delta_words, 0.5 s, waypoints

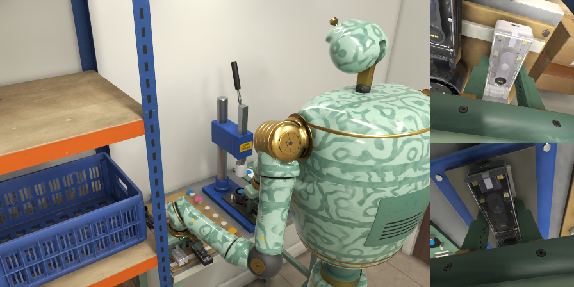R 141 906 1202, -14 97 21, -84 0 -55, 35. L -136 924 990, -15 96 23, -82 1 -57, 35. Base. Camera 930, 0 47 88, 100 0 0

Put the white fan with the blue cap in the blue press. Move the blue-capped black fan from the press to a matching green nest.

R right 48 up 31 away 35 tipaway 0 close 6 L right 26 up 58 away 17 tipaway 0 close 6
